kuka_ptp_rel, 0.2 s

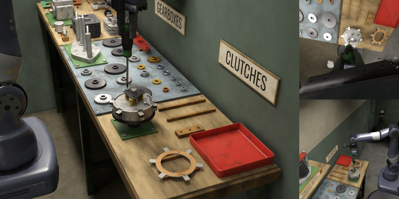R joints -18 15 82 0 84 -10, 434 119 313, -1 -1 -100, 46 -89 0, 31. Torso joints 478. Base. Camera 83 -880 715, 33 79 -51, 92 -39 0

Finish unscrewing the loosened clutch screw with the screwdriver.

PTP_REL {A1 0.14, A2 -0.33, A3 0.33, A4 -0.03, A5 -0.26, A6 25.00}
GRIP(21.3)
